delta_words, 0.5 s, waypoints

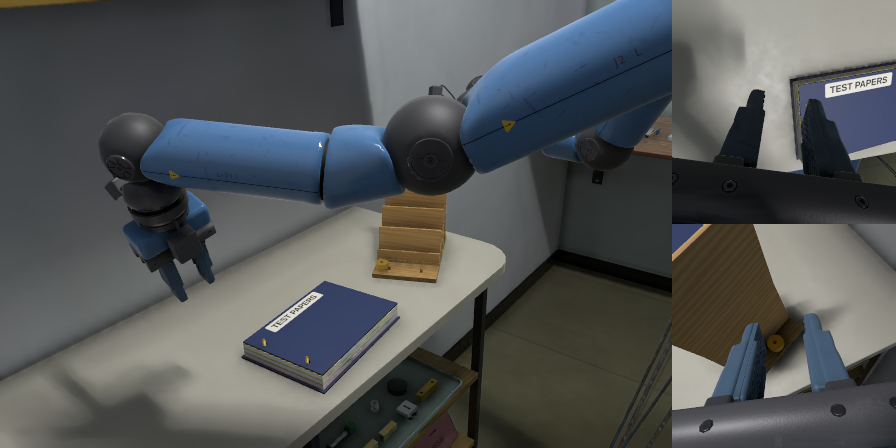R 166 386 1173, -68 55 -48, -52 10 85, 34. L -217 372 669, 5 94 33, 76 -25 60, 33. Base. Camera 1336, -2 41 91, 100 5 0

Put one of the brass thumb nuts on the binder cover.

R left 17 down 81 near 14 tipaway 3 ccw 33 tipleft 2 L away 1 tipaway 0 B500500500
